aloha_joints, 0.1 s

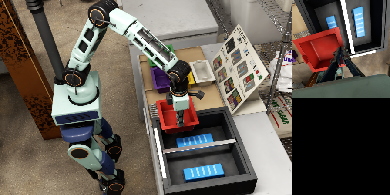R joints 16 26 -22 99 11 57 -42, 446 -266 233, 0 0 -100, 0 -100 0, 3. Torso joints 431. Base. Camera 289 -1151 1316, 2 70 -72, 99 -12 -9
[0.273, 0.460, -0.382, 1.719, 0.196, 0.999, -0.730, 0.02, 0.431, 0.000, 0.000, 0.000]

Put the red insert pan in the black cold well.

[0.347, 0.503, -0.383, 1.697, 0.214, 0.980, -0.809, 0.00, 0.431, 0.000, 0.000, 0.000]
